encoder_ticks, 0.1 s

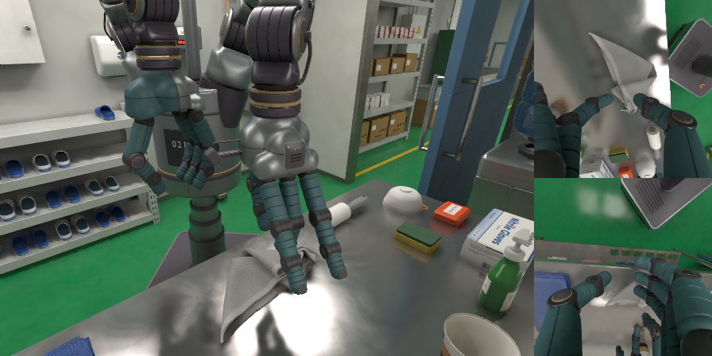R joints -27 47 4 103 -30 44 -86, 590 124 206, 0 0 -100, -77 64 0, 49, tips 0 -40 232, 37 38 234, 0 37 234, -37 37 234. L joints 20 41 11 97 -39 46 45, 689 352 148, -2 0 -100, -87 -49 2, 44, tips 0 37 232, 37 -162 209, 0 -35 234, -37 -161 210. Torso joints 219. Camera 1198 377 493, -91 -7 -42, -8 100 1
1744,2582,2092,3224,1706,2546,1068,49,0,-40,232,37,38,234,0,37,234,-37,37,234,2280,2514,2171,3146,1609,2574,2561,44,0,37,232,37,-162,209,0,-35,234,-37,-161,210,219

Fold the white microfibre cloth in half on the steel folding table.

1744,2583,2092,3223,1706,2547,1067,50,0,-41,232,37,38,235,0,37,234,-37,37,234,2281,2561,2207,3094,1579,2595,2440,44,0,38,232,37,-165,206,0,-35,234,-37,-165,207,219
